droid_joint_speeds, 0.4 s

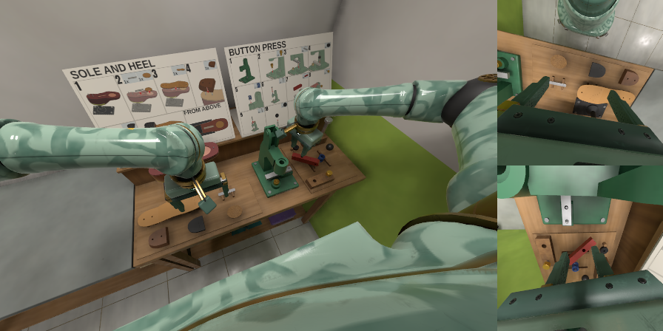R joints 88 62 -101 109 99 -93 154, 450 -348 134, 7 -15 -99, 97 25 4, 42. L joints 97 17 -103 116 113 -93 128, 348 20 181, 0 0 -100, 0 100 0, 110. Torso joints 353. Base. Camera 129 -26 599, 55 -21 -81, -35 -94 0

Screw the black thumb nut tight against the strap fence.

[-0.36, -0.17, -0.01, -0.65, -0.84, 0.55, -1.12, 0.61, 0.00, 0.00, 0.00, 0.00, 0.00, 0.00, -0.01, 0.00, 0.000, 0.000, 0.000, 0.000]
